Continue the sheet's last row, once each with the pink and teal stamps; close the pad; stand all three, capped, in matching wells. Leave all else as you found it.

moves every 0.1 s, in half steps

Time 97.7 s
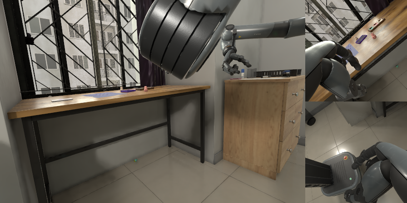C509 R604494423542556429415551490029t516515623i526577625m506544575r487540567e676453409 L516489417484595527549531419018t516478624i526430625m506456575r487460566e511486305

R498506506504516498500t501495500i501505499
R497510512508530497500i501506499
R497514514510534497500
R497516514510536497500i500502500
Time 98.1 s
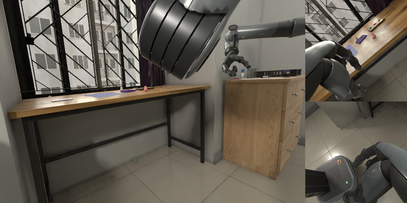C509 R603496426530559425415553508036t517511623i527583625m506544575r487540567e681452407 L516489417484595527549531418018t516478624i526430625m506456575r487460566e511486305

R497514514510536497500t500499500
R497514514510536495500
R497514512508536495500
R497514512510536497500
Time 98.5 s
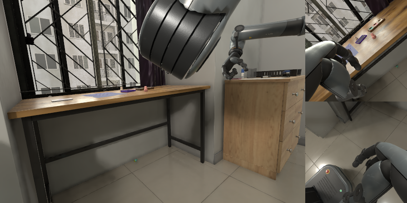C509 R602500429511563423423554534037t517510623i527583625m506544575r487540567e687450403 L516489417484595527549531418018t516478624i526430625m506456575r487460566e511486305

R497514514510536497500
R497514512510538497500
R497516510510538497500
R497516512510536495500
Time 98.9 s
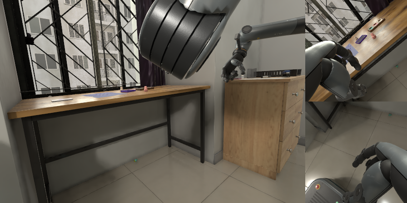C509 R600503432491569428437552558037t517510623i527583625m506544575r487540567e693448398 L516489417484595527549531418018t516478624i526430625m506456575r487460566e511486305

R497514512510536495500
R497514512510536497500
R495514510510536497500
R495516510510536497500
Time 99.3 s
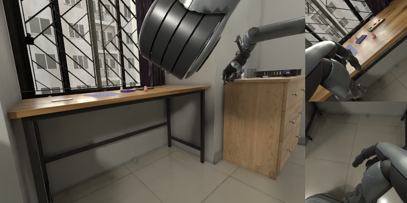C509 R598506435474574438457549576037t517510623i527583625m506544575r487540567e697446395 L516489417484595527549531418018t516478624i526430625m506456575r487460566e511486305

R495516510508536497500
R497516510508536495500
R497516510510536495500
R495514510510536497500
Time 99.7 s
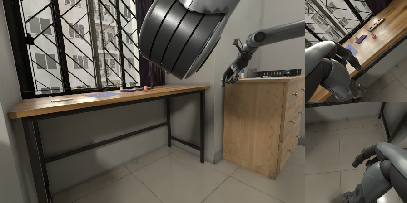C509 R597510438461579452480544588037t517510623i527583625m506544575r487540567e699448392 L516489417484595527549531418018t516478624i526430625m506456575r487460566e511486305

R495514508510536497500
R495516510510536495500
R493516511510536495500
R493514511510538497500
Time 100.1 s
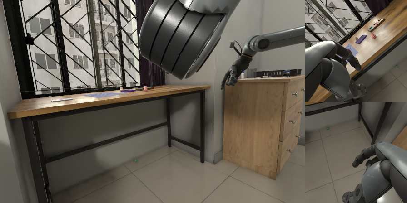C509 R595513441452582469506538592037t517510623i527583625m506544575r487540567e698455389 L516489417484595527549531418018t516478624i526430625m506456575r487460566e511486305

R493516509510538497500
R493516509510536495500
R493516509510536495500
R491514511510536495500
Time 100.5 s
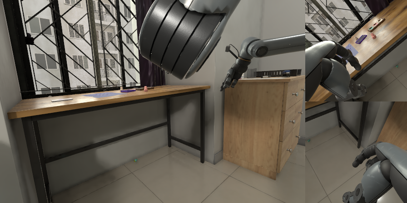C509 R594516443448585490533531589037t517510623i527583625m506544575r487540567e693465387 L516489417484595527549531418018t516478624i526430625m506456575r487460566e511486305

R491516511510536497500
R493516509510536497500e466536498
R493516509510536495500
R491514509510536495500
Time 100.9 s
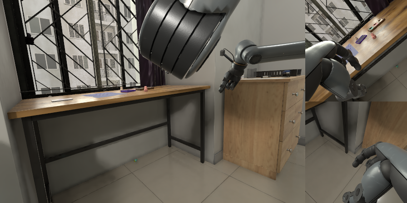C509 R592520446450586510557524579037t517510623i527583625m506544575r487540567e685473386 L516489417484595527549531418018t516478624i526430625m506456575r487460566e511486305

R489516509510534495500
R491516511510534495500
R491516511510536497500
R491516511510536497500e448526504
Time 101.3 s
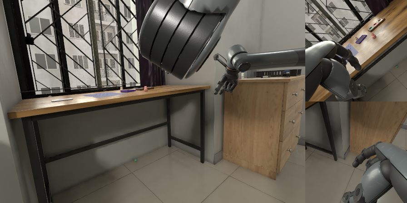C509 R590523449458586529577517562037t517510623i527583625m506544575r487540567e674481386 L516489417484595527549531418018t516478624i526430625m506456575r487460566e511486305

R489516509508536497500e444522506
R491512509508534497500e442528496
R494508504506520498500e461522491
hold
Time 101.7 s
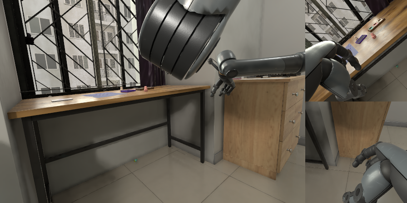C509 R589526452467585542589513544037t517510623i527583625m506544575r487540567e664486385 L516490417484595527549531418018t516478624i526430625m506456575r487460566e511486305

hold
R500500500500500500500
hold
R500504500 L500504500
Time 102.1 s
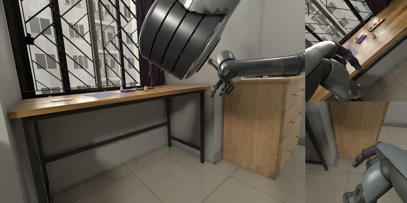C509 R589526452467585542589513543037t517510623i527583625m506544575r487540567e663486385 L516489417484595527549531418018t516478624i526430625m506456575r487460566e511486305

R500510500e500508500 L500510500e500508500
R500516500e500518500 L500516500e500516500
R500522500e500524500 L500522500e500524500
R500528500e500530500 L500528500e500530500
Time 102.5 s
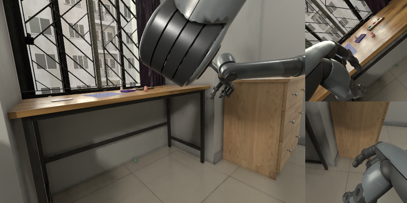C509 R589529452467585542589513543037t517510623i527583625m506544575r487540567e663490385 L516493417484595527549531418018t516478624i526430625m506456575r487460566e511490305

R500534500e500536500 L500534500e500536500
R500540500e500540500 L500540500e500540500
R500546500e500542500 L500544500e500542498
R500550500e500544498 L500550500e502544496
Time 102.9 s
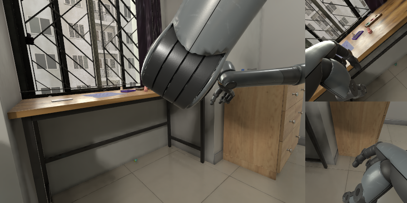C509 R589538452467585542589513543037t517510623i527583625m506544575r487540567e663498385 L516502417484595527549531418018t516478624i526430625m506456575r487460566e511498304

R500550500e498544498 L500550500e502544496
R500544498e500542500 L500544500e500542498
R500540498e500542500 L500540500e500542500
R502540500e500542500 L500540500e500542500
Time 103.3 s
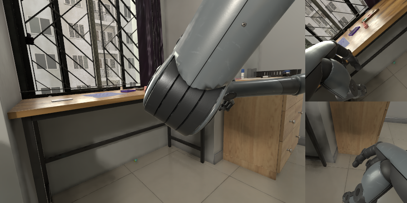C509 R589549452467585542589513543037t517510623i527583625m506544575r487540567e663508385 L516512418484595527549531418018t516478624i526430625m506456575r487460566e511508304

R500540500e500542500 L500540500e500542500
R500542500e500542500 L500540500e500542500
R500542500e498542500 L500542498e500542500
R500540500e500542500 L500540498e500542500
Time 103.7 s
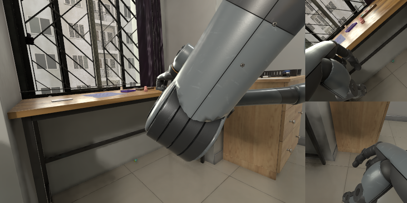C509 R589558452467585542589513543037t517510623i527583625m506544575r487540567e663517385 L516521417484595527549531418018t516478624i526430625m506456575r487460566e511517304

R500540500e500542500 L500540500e500542500
R500540500e500540502 L500540500e500540502
R500542500e500540500 L500542500e500540500
R500540500e500540500 L500542500e500540500
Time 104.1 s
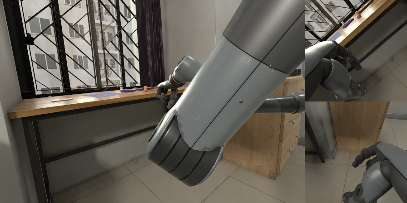C509 R589566452467585542589513543037t517510623i527583625m506544575r487540567e663526385 L516529417484595527549531418018t516478624i526430625m506456575r487460566e511526304

R500540500e500540500 L500540500e500540500
R500538500e500540500 L500538500e500540500
R500538500e500540500 L500538500e500540500
R500538500e500540500 L500538500e500540500
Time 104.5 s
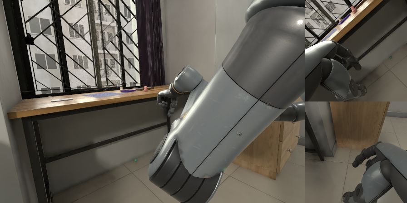C509 R589576452467585542589513543037t517510623i527583625m506544575r487540567e663535385 L516539417484595527549531418018t516478624i526430625m506456575r487460566e511535304

R500538500e500540500 L500538500e498540500
R500542500e500542500 L500542500e500540500
R500542500e500542500 L500542500e500542500
R500544500e500542500 L500542500e500542500
